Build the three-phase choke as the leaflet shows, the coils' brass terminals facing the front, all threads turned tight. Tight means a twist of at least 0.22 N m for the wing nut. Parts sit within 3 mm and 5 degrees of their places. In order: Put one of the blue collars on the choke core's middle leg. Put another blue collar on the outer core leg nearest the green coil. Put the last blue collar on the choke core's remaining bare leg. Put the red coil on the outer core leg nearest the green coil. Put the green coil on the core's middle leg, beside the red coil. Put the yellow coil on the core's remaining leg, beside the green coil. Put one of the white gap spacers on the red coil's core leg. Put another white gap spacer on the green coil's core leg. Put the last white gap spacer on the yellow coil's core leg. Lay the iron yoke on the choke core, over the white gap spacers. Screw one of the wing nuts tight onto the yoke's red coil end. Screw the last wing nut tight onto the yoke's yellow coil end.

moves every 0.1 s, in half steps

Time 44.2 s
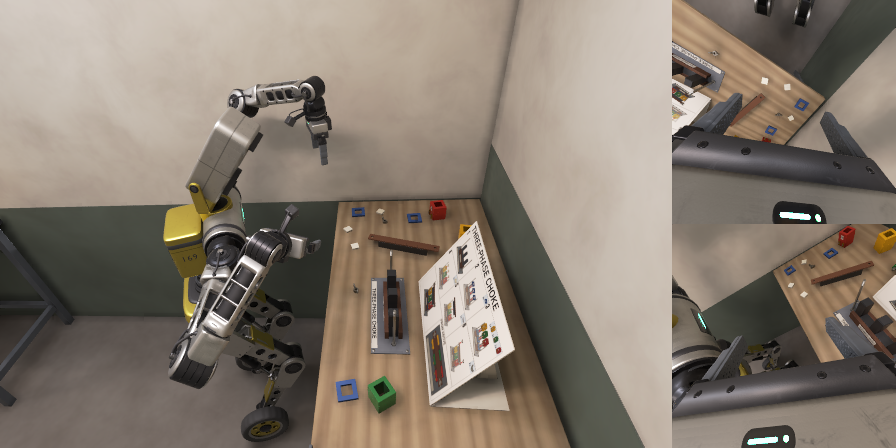C539 R464667439517558580595513471110e413681359 L477654527500600500472500596110e415619559

hold
R500494500 L500494500
R500480500e502482501 L500480500e500482500
R500464500e500464500 L500464500e500464500
R500452500e503454499 L500452500e501456498
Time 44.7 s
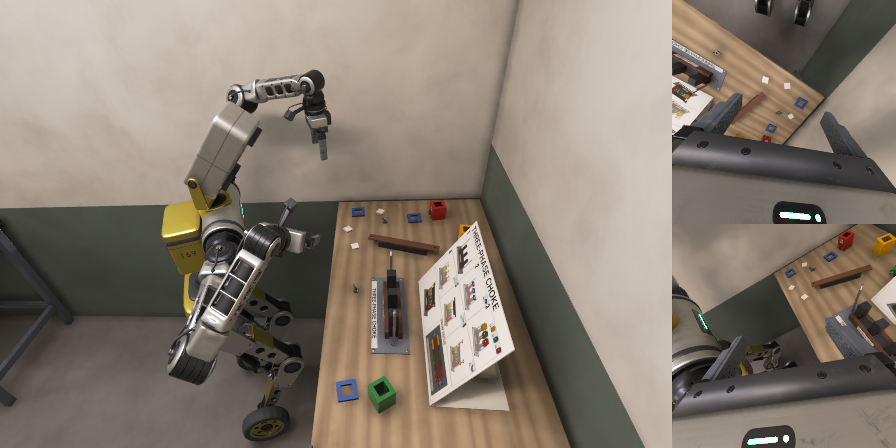C539 R464661439517558580595513471110e414677359 L477649527500600500472500596110e415615559

R500452500e506456501 L500450500e501458498
R500454500e504458500 L500454500e501458498
R500460500e498460499 L500462500e499458502
R500474500e487462499 L500474500e497460505
R500490500
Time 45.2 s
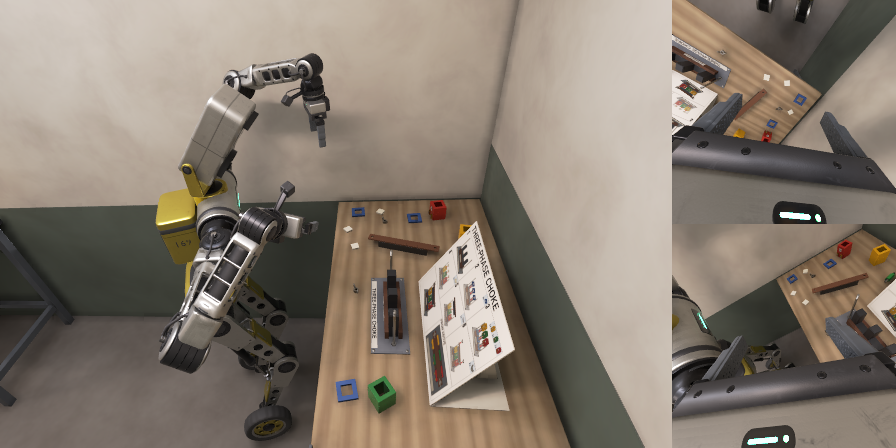C539 R464651439517558580595512471110e413666359 L477639527500600500472500596110e415604559

hold
L500500500
hold
hold
L512510500499488502500
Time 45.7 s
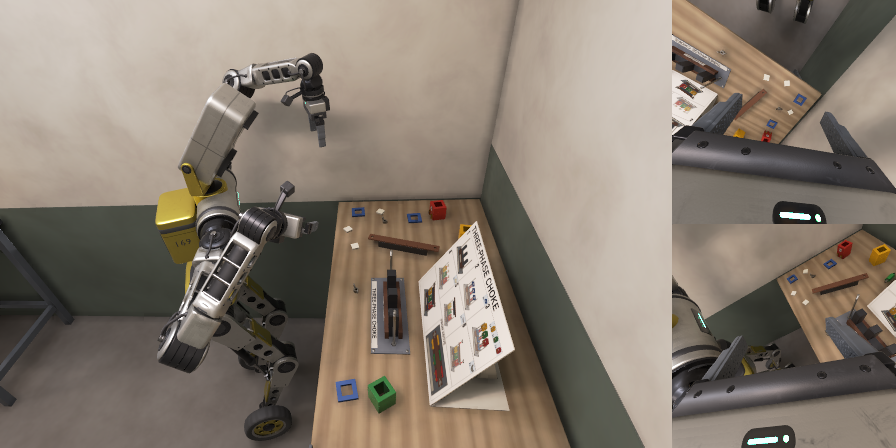C539 R464651439517558580595513471110e413665359 L477639527500600500472500596110e415603559

L525524500498476504500
L538540501496462507500e540522497
L549552502495450509500e552530497
L556558501494442511500e554532489
L560560499492438510500e555538492
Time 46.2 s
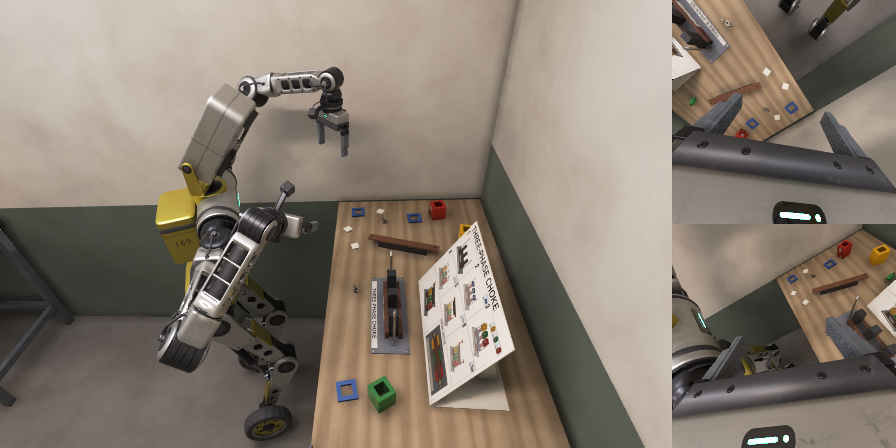C539 R464651439517558580595513471110e413665359 L489651527493600494434500575110e426609557

L561562497492438507500e556544499
L562562500492438507500e553550504
L562562500490438506500e548550504
L564562499488438505500e544552504
L564560499489438503500e539552503
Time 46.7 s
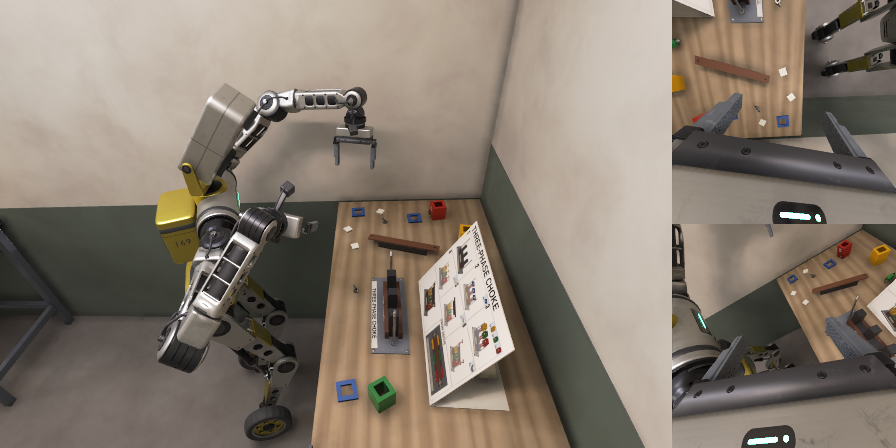C539 R464651439517558580595512471110e413665359 L506668527494598481403500526110e440622557

L564560499488438500500e534548505
L566560500489438499500e531550506
L566560500489438499500
L564558499488442498500
L561554502489446496500
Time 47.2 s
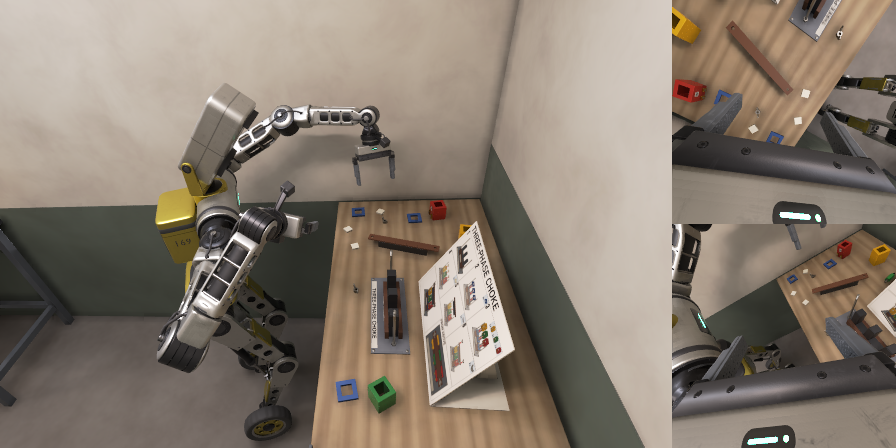C539 R464651439517558580595513471110e413665359 L524684526509595471405500470110e448636557

L549542502493456496500
L534530501495468497500
L518514501497484496500
hold
hold
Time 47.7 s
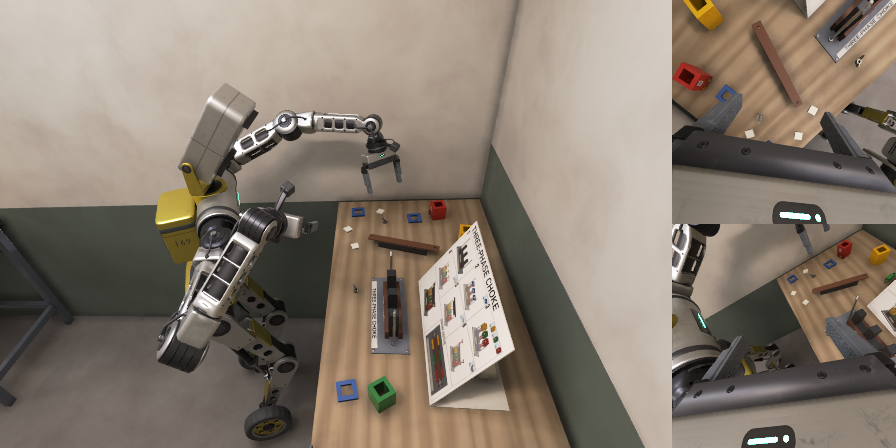C539 R464651439517558580595513471110e413665359 L530690527517594470412500452110e450640557

L500498500500500500500
L500500500
B499500500
B492500500
B478500500
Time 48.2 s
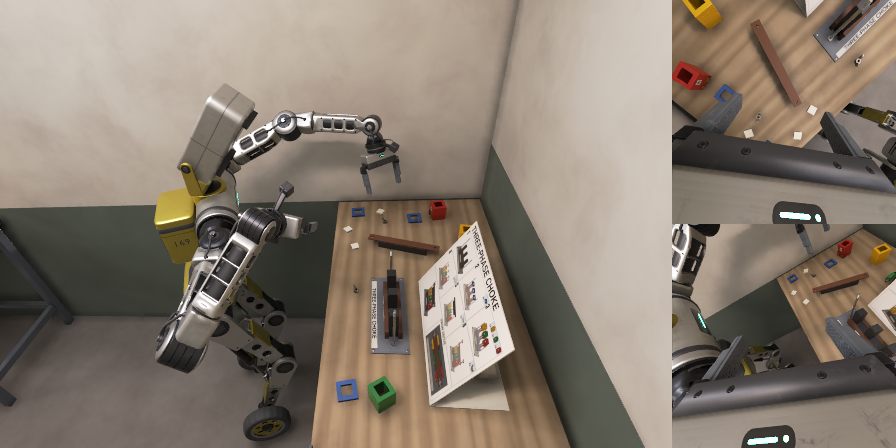C539 R462651439517558580595513471110e412665358 L529690526516594470412500452110e449640556

B463500500
B451500500
B444500500
B442500500
B446500500
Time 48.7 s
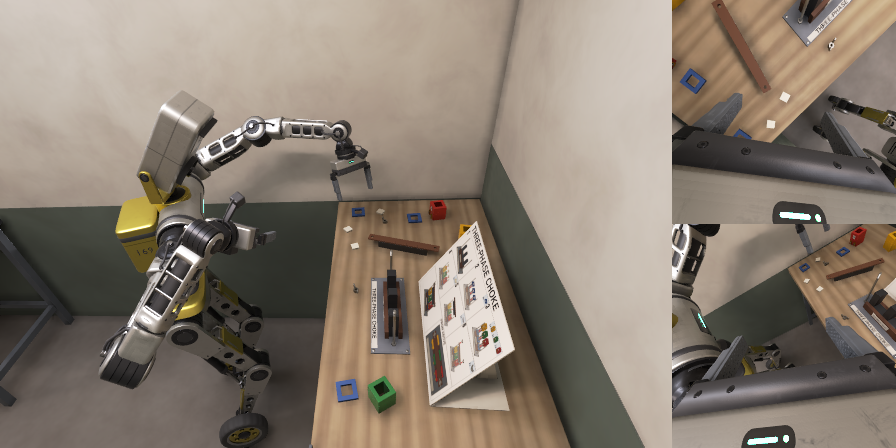C539 R435651431517558580595513471110e387665351 L501690518517594470412500452110e424640549

B454500500
B466500500
B481500500
B494500498
B501500490
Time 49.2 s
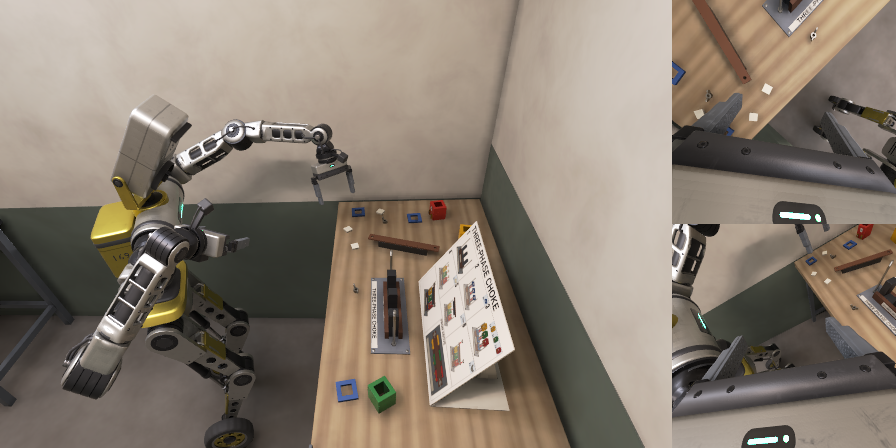C539 R422651427518558579595512470110e371665347 L489690514517594470412500452110e409640545

B502500478
L499500497 B501500466
L498498495 B500500455
B499500445
B499500437
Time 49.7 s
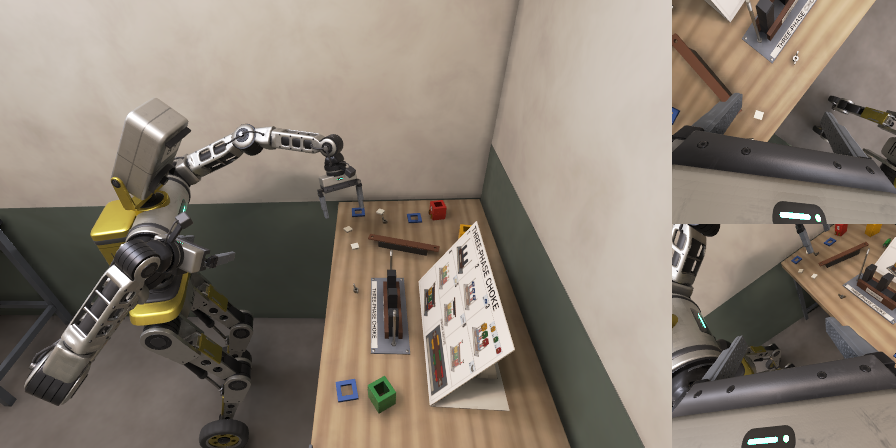C539 R415651415530558576589513455110e354665345 L495690491511594468406500467110e419640535

R498500499 B499500431
R498500499 L499500497 B500500426
B500500423
B500500423
B500500424
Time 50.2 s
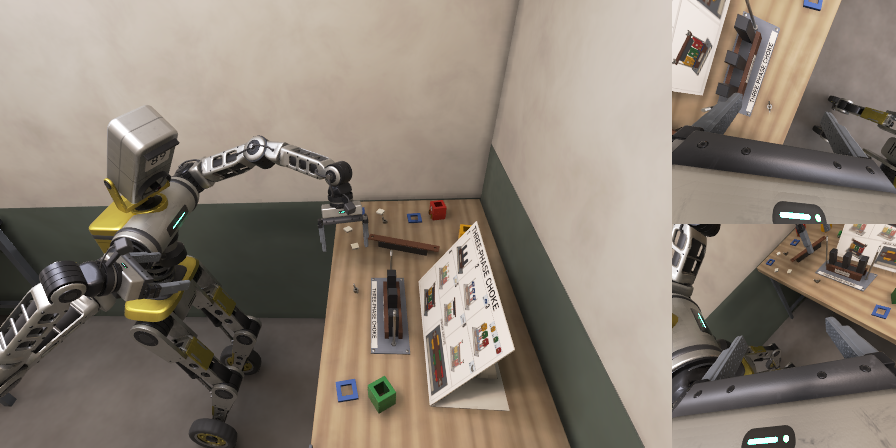C539 R396651398550558564573513432110e319665347 L494690448502594466400500495110e434640512

B500500428
R500500500 B500500433
B500500440
B500500448
L501500503 B500500458
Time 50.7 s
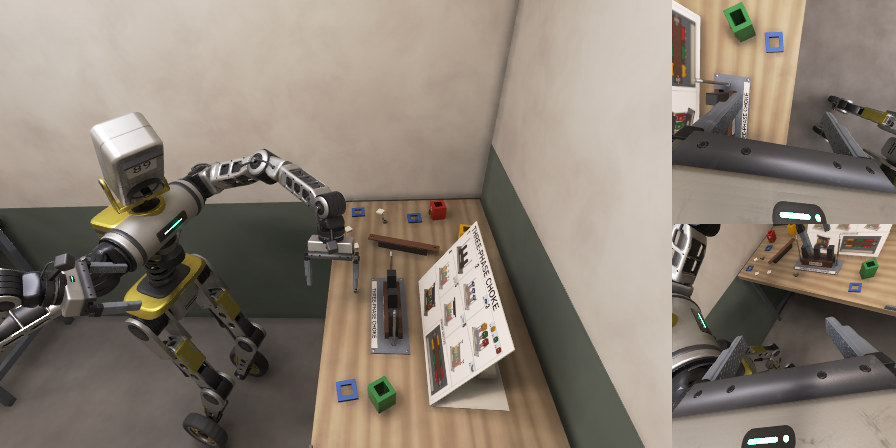C539 R378651388563558551555513418110e289665357 L484690414494594466402500518110e441640490

R502500501 B500500469
B500500481
L504500502 B501500493
R502500501 B509500500
B523500501
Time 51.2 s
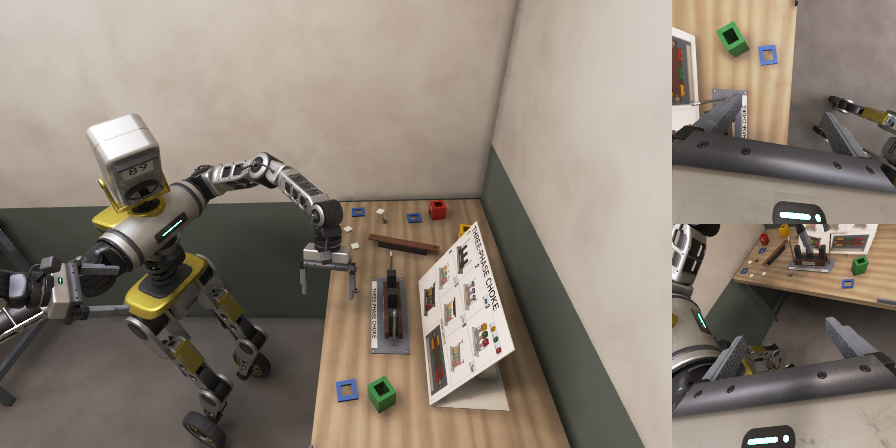C539 R376651386566558548551512415110e284665360 L484689408493594466402501522110e443640483

B538500500
L505504498 B550500500
B557500500
B559500500
B556500500
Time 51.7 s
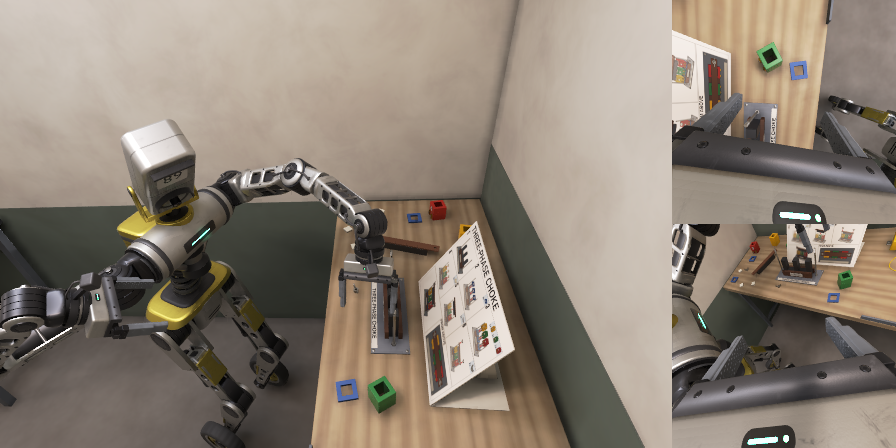C539 R402651374565558548551513415110e308665349 L510690395493594467402500522110e467640472

L498500499 B549500501
B538500501
B524500500
hold
hold
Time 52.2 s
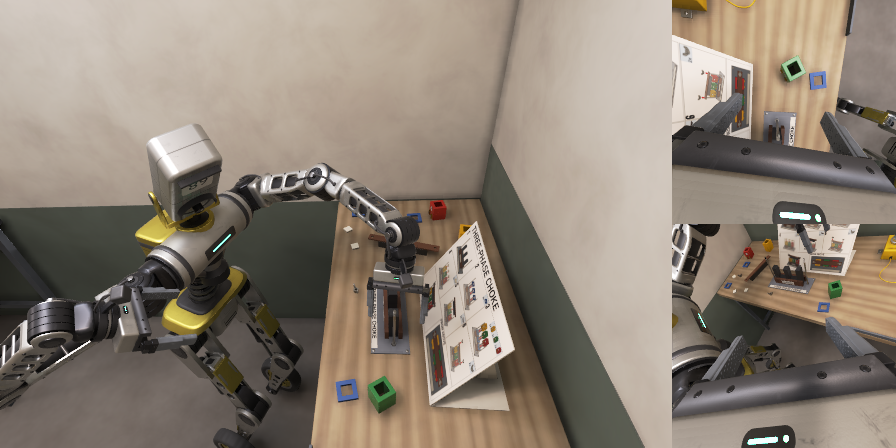C539 R415651367565558549552513415110e324665341 L523690389492594467402500522110e483640464

hold
hold
hold
hold
hold
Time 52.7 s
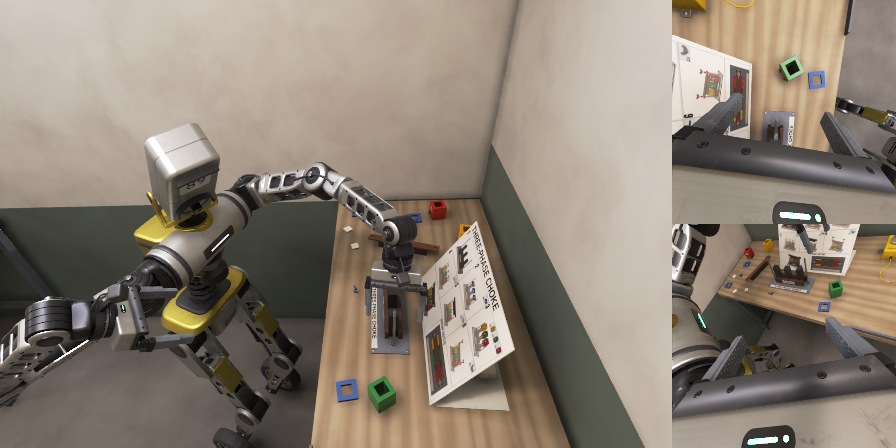C539 R415651368565558548552513415110e323665341 L522690389493594467402500522110e482640465

L501506519500494500500
L502512542497486501500e522482567
L503518568496478500500
L503524586493474501500
L500528598493470501500e514480624
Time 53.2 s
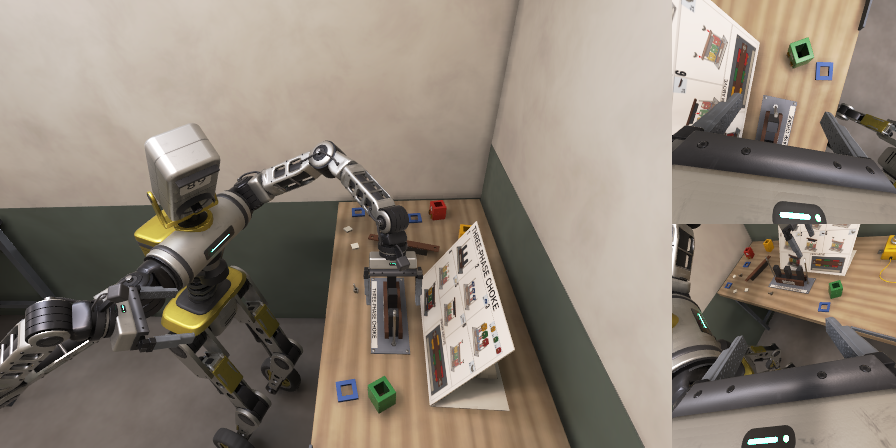C539 R415651368565558548552513415110e323665341 L523694405499593462400501504110e487635484

L499530605495468502500e508496626
L500530607495468502500e504514625
L500532607495468502500e495524621
L501530606494468499500e487532619
L501532606494466499500e480544615
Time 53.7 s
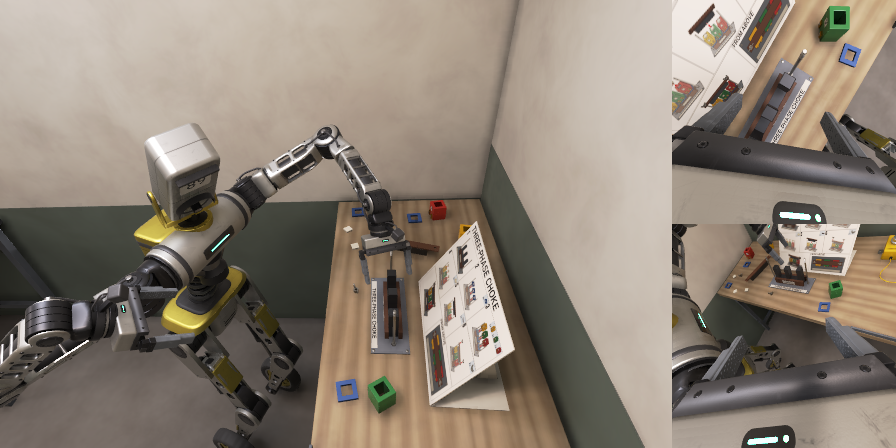C539 R415651368565558548552513415110e323665341 L524702434512590458403501474110e486638518

L503532607494466499500e474554609
L505532608494468499500e464554603
L507530607495468497500e457558595
L512530607496466498500e450558587
L518530608496466498500
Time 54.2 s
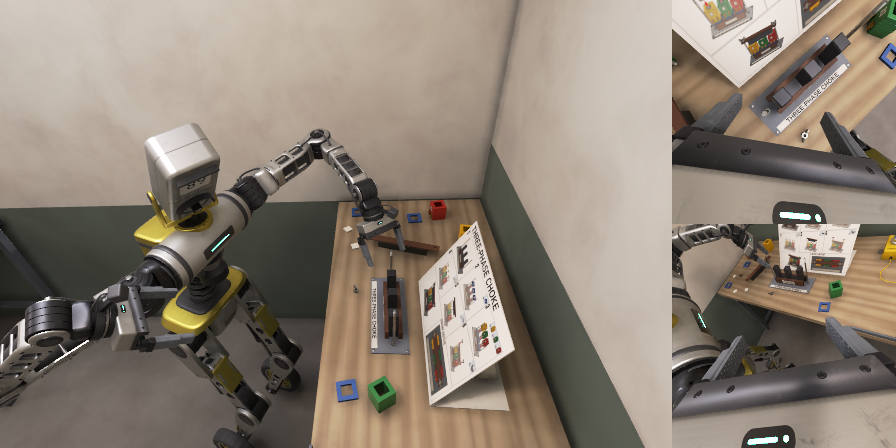C539 R415651368565558548552513415110e323665341 L526711463527587459417500445110e476653545

L523530607495466497500
L528528607496466495500
L532530607496466495468
L538528605496466495500
L540528605497466494500
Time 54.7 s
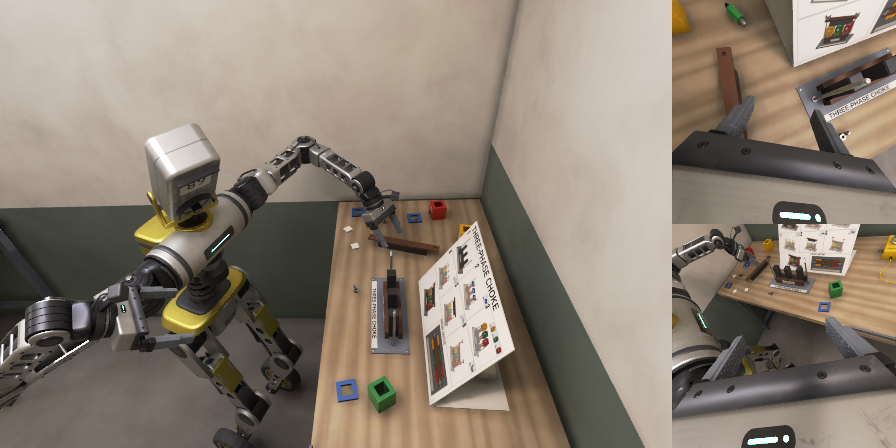C539 R415651368565558548552513415110e323665341 L535718492543584466438500422078e461666560

L540526605498468495500
L539526604498468495500
L540528605497466494500
L539528606497466494500
L539526606498466495500
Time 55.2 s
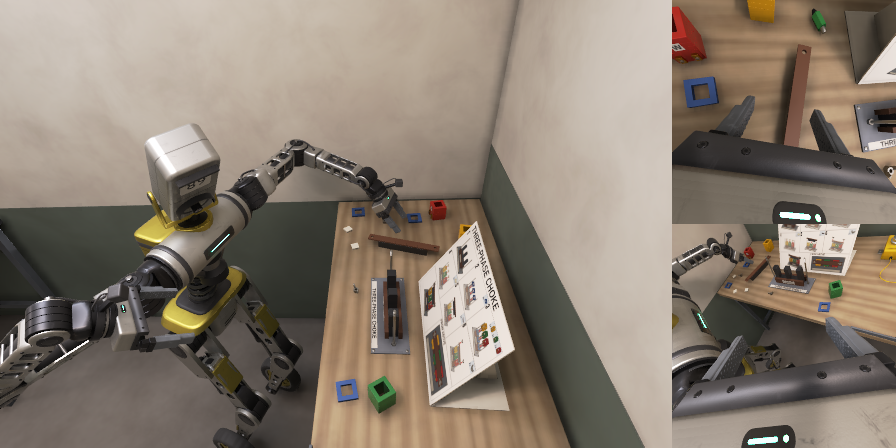C539 R415651368565558548552513415110e323665341 L546726521556580479465500406078e452671565

L539526606498466495500
L540528605499468493500
L541532603499468493500
L545536593499470493500
L548540579501474494500
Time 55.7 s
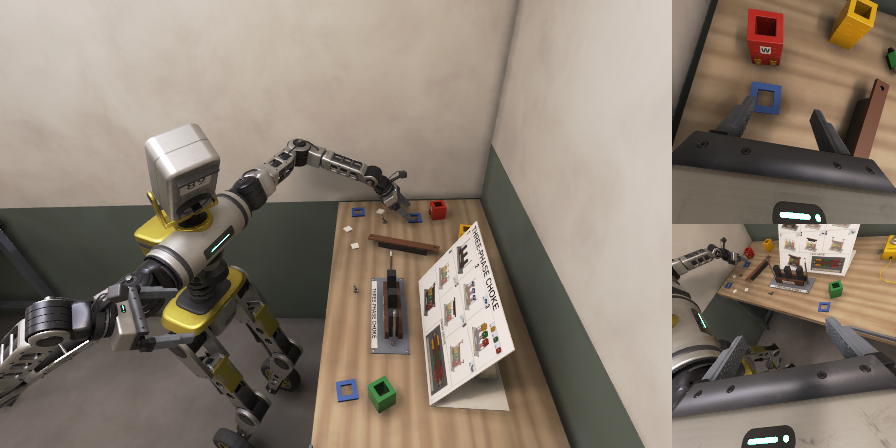C539 R415651368565558548552513415110e323665341 L557735548564577496494500400078e454670564

L543538551502484496500
L532532525501492498500
L518518508
hold
hold
hold
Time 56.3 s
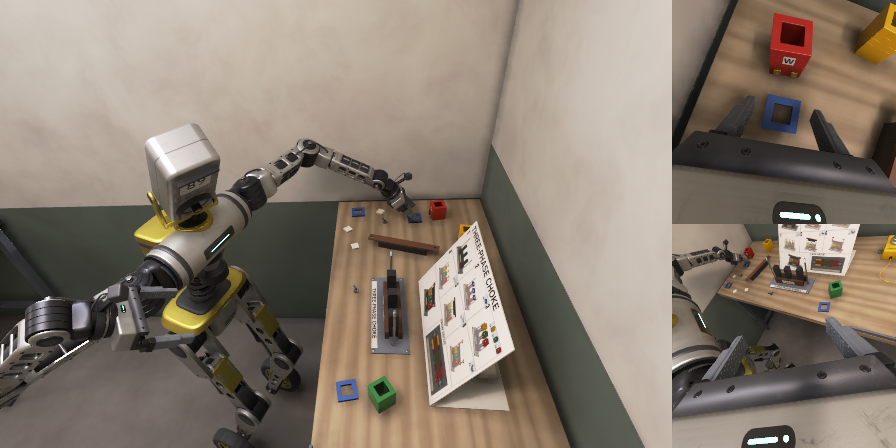C539 R415651368565558548552513415110e323665341 L563740553565576500499500400078e462669559

hold
L501512498
L501522498500500500492
L501526498
L500524500
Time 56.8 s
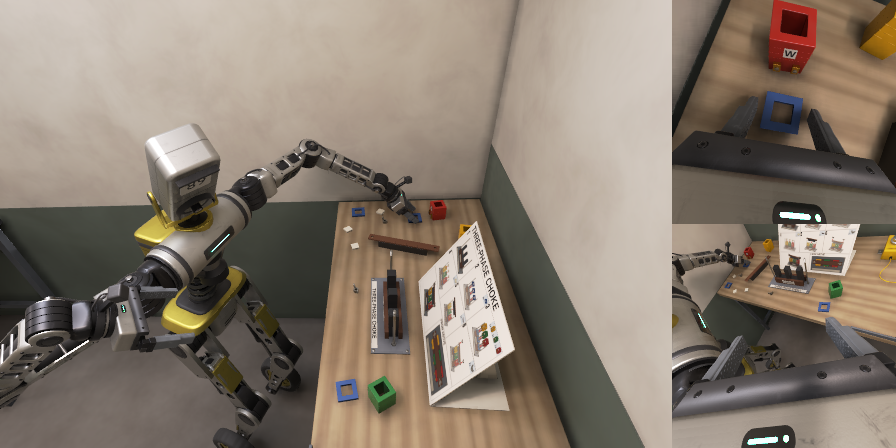C539 R415651368565558548552513415110e323665341 L563744552565576500499500400070e463669558

L500516500
L500506500
hold
L500498500500500500460
L500500500500500500460
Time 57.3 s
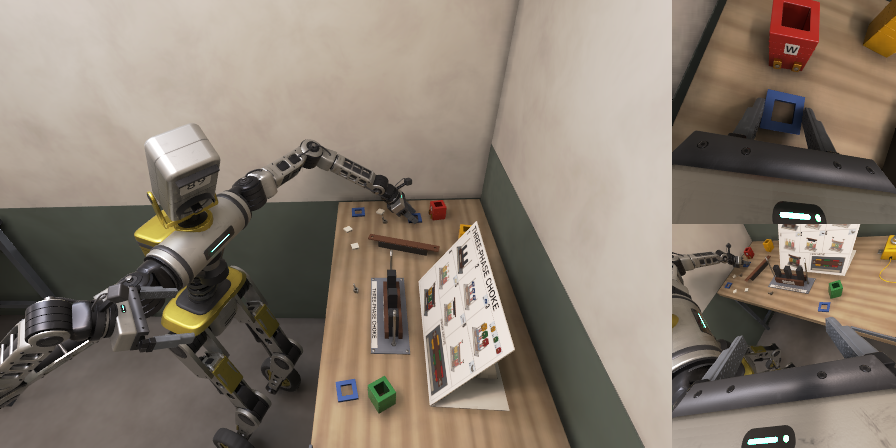C539 R415651368565558548552513415110e323665341 L563746553565576500499500400053e464669557

L500500500500500500460
L500500500500500500490
L500500500500500500490
L500500500500500500490
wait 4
L494484494
L487466486
L479448468
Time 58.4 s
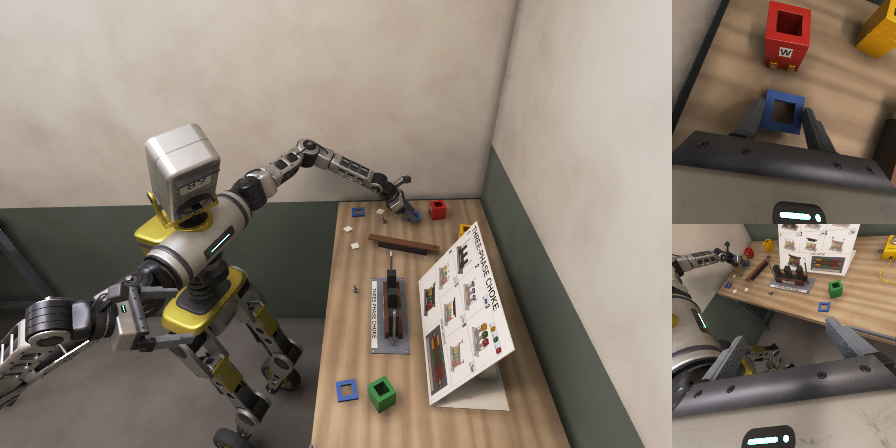C539 R415651368565558548552513415110e323665341 L561741550565576500499500400053e462669559

L473440449
L473434433500502500500
L476434423
L476438418499502502500
L477440417
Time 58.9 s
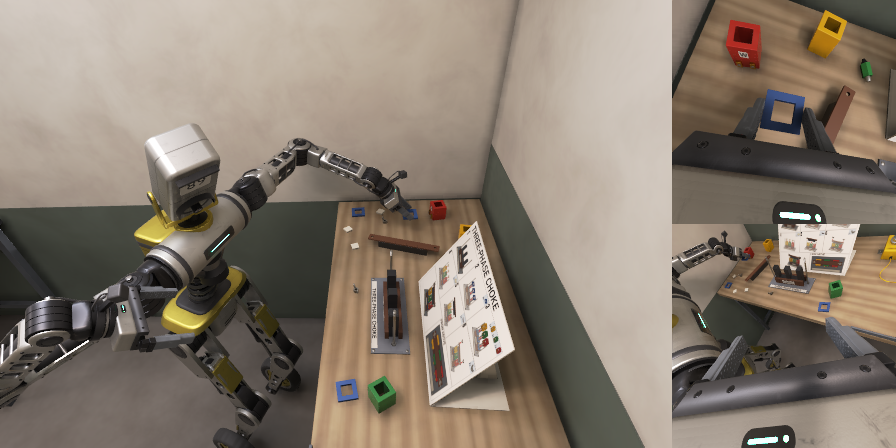C539 R415651368565558548552513415110e323665341 L554724531565576499498500400053e455669563

L478438415
L478438415500502500500
L478440415
L477442414500502500500
L476448411
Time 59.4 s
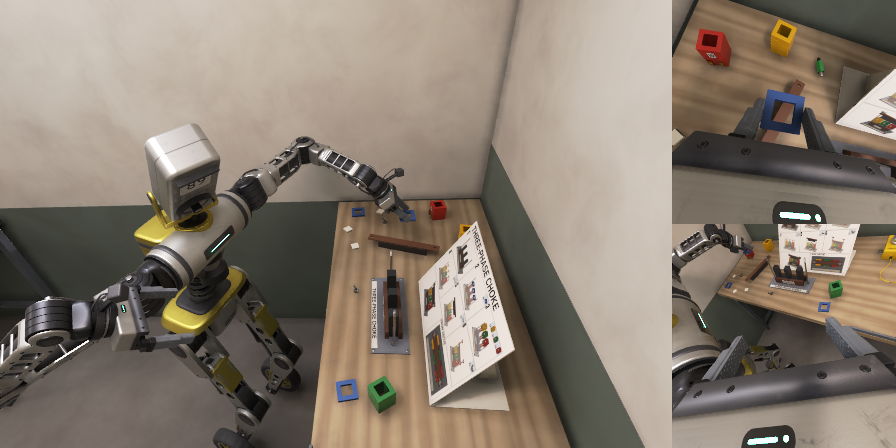C539 R415651368565558548552513415110e323665341 L548707508565576498497500400053e460667560

L475454409500502500500
L474464406
L474472403499502502500
L473484400e552468451
L472494398500502500500e553470445
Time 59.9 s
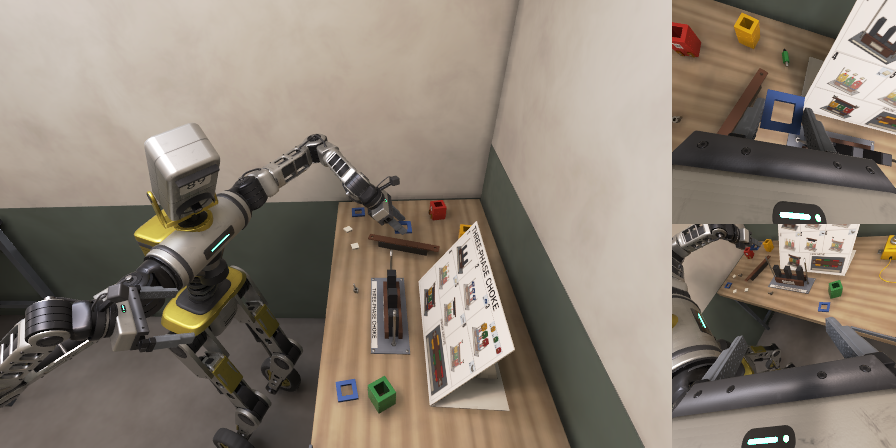C539 R415651368565558548552512415110e323665341 L541699482565576497496500400053e473660550

L472502398498504499500e551472437
L472512398
L474512399500502500500
L474514399
L473520400500502500500
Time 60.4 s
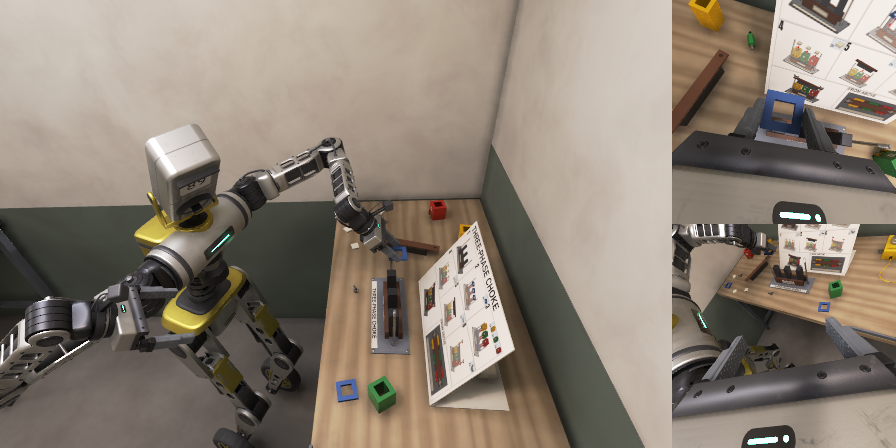C539 R415651368565558548551513415110e323665341 L533702454565576496494500400053e486654530

L473530405
L477544417e529506418
L482554433e522512432
L487554461500502500500
L494544485
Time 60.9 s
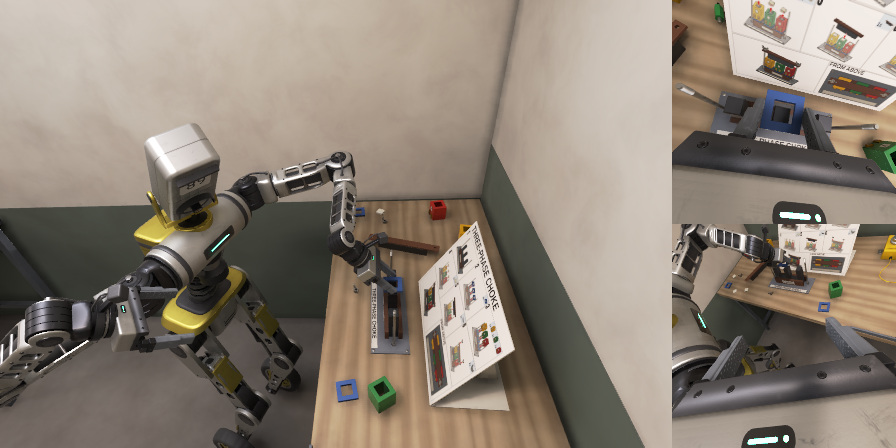C539 R415651368565558548552513415110e323665341 L528715437565576496493500400053e494657510

L499524497
L500508500
hold
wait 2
L502508501
L502516501
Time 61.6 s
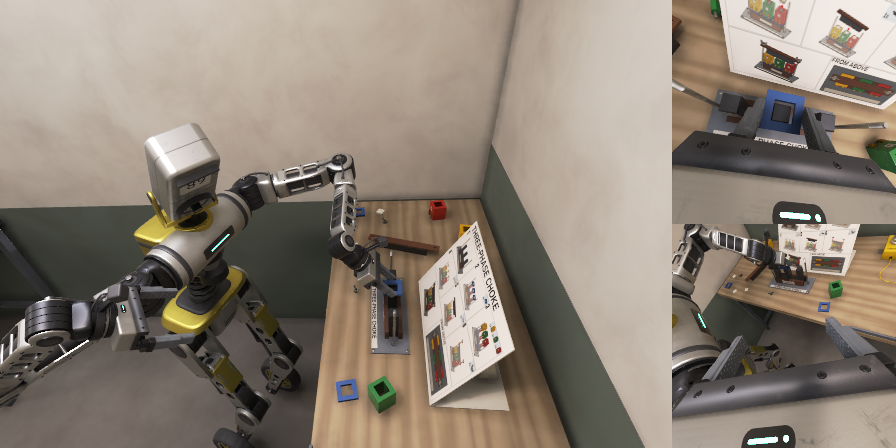C539 R415651368565558548552513415110e323665341 L528718437565576495493500400053e494659509

L502518501
L500518500
L500522500
L500528500
L500536500
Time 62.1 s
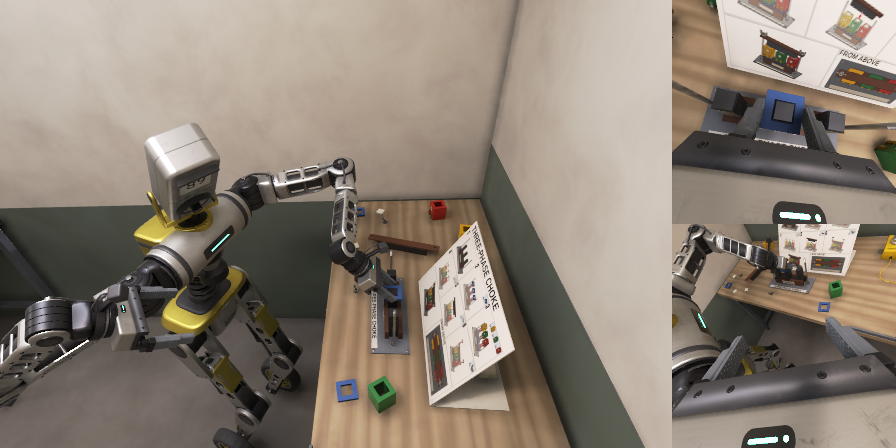C539 R415651368565558548552513415110e323665341 L528724437565576495493500400053e494662509

L498542499
L498546499
L500542500e502518492
L500534500e502510492
L500524500
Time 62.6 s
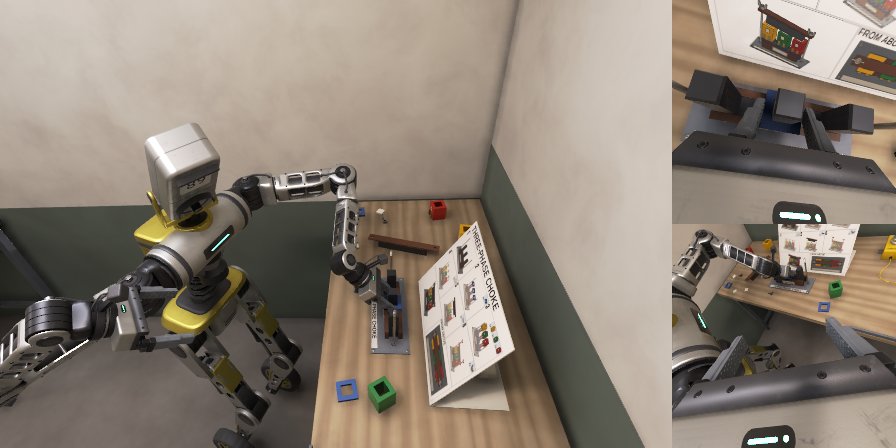C539 R415651368565558548552513415110e323665341 L528735437565576495493500400053e495667507

L500512500
hold
hold
L500500500500500500510
L500500500500500500508
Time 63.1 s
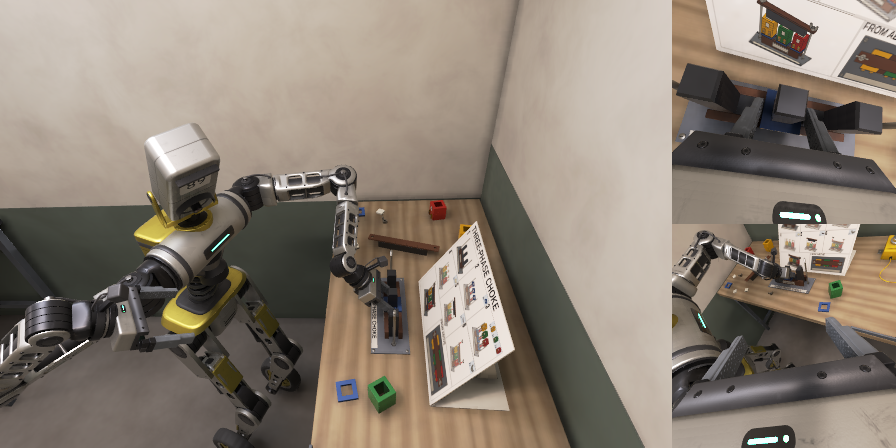C539 R415651368565558548552513415110e323665341 L528736437565576495493500400063e495668506

hold
L500500500
hold
hold
L487486499
L472470501
